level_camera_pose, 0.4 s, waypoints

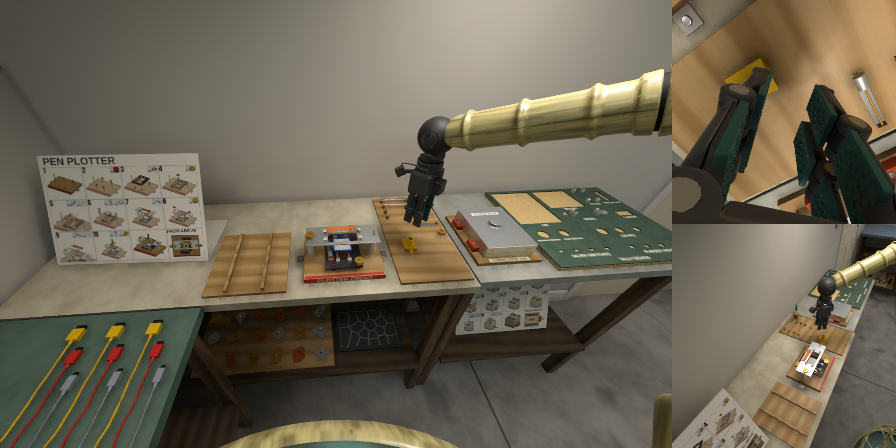R 234 446 591, -1 100 0, 71 1 70, 30. Base. Head -3 39. Camera 549, 0 63 78, 100 0 0
R559611398499600500571501570030 B500500500 E500500

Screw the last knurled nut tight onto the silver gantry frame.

R581617403500600500515500599030
